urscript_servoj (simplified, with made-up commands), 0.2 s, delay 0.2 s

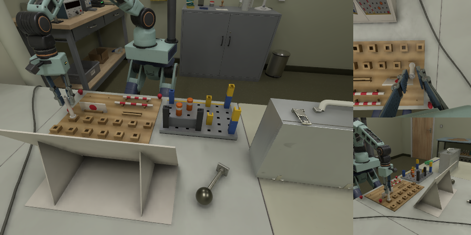R joints 30 48 32 79 -27 60 -16, 609 -108 114, 1 0 -100, 39 -92 0, 28. Torso joints 279. Base. Camera 1093 473 533, -76 -18 -63, -26 97 3
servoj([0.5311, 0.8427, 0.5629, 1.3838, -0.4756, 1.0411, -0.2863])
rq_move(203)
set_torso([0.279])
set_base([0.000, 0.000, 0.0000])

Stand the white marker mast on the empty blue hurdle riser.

servoj([0.5305, 0.8414, 0.5630, 1.3849, -0.4752, 1.0410, -0.2852])
rq_move(242)
